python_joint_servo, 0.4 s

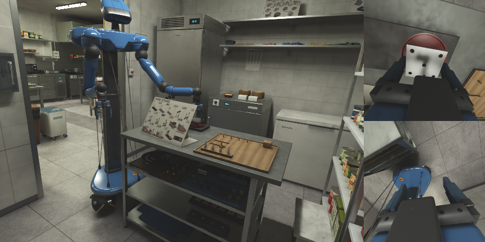R joints 0 -31 140 0 -100 -4, 269 -215 963, 15 0 -99, 8 -100 1, 94. L joints 22 38 57 -2 -93 86, 614 443 947, 2 5 -100, 95 31 4, 92. Torso joints 780. Base. Camera 1824 -776 1383, -73 63 -26, 65 76 5
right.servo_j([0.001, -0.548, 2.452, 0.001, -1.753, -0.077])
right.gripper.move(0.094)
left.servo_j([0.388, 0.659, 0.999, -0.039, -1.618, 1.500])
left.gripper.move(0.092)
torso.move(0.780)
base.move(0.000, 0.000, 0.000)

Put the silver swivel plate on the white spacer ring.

right.servo_j([0.004, -0.549, 2.452, 0.002, -1.752, -0.080])
left.servo_j([0.384, 0.646, 1.011, -0.043, -1.613, 1.504])
left.gripper.move(0.082)
